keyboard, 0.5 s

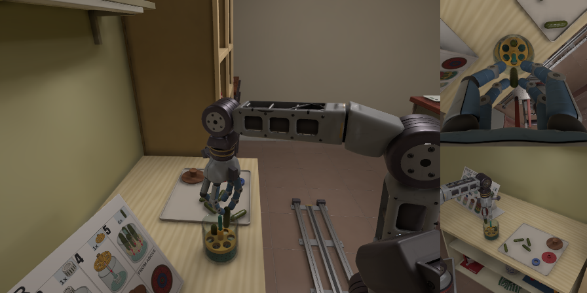R -6 436 570, -3 100 3, 80 0 60, 23, tips 18 -20 147, 18 19 147, -18 16 150, -18 -15 149. Base. Camera 626, -1 42 91, 100 3 0

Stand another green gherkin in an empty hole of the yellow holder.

> f57 w1 k1 l1
